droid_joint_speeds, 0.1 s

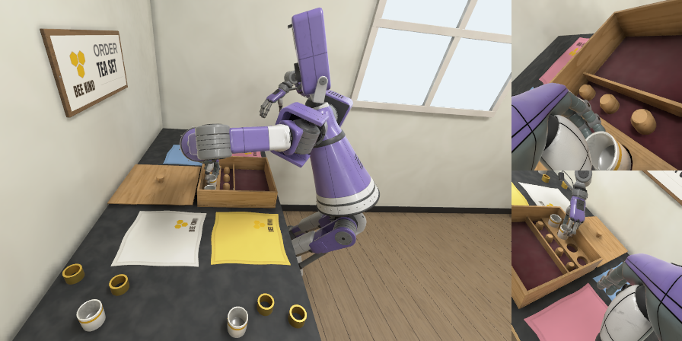R joints 40 87 12 127 114 -76 -17, 364 -260 283, 0 0 -100, 53 85 0, 96, tips 15 -12 123, 21 106 124, 4 106 125, -13 107 122. L joints -50 119 55 107 123 -39 -60, 444 187 69, 0 1 -100, -13 99 1, 42, tips 15 -15 124, 24 -72 125, 6 -73 124, -10 -43 56. Torso joints 409. Base. Camera -116 945 648, 36 -79 -49, -88 -46 10

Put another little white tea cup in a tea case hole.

[0.00, -0.08, 0.06, 0.03, -0.04, -0.08, 0.05, 0.00, 0.000, 0.000, 0.000, 0.000, 0.000, 0.000, 0.000, 0.000, 0.000, 0.000, 0.000, 0.000, 0.01, -0.02, -0.01, 0.03, -0.02, 0.01, 0.02, 0.71, 0.000, 0.000, 0.000, 0.000, 0.000, 0.000, 0.000, 0.000, 0.000, 0.000, 0.000, 0.000, 0.000, 0.000, 0.000, 0.00]
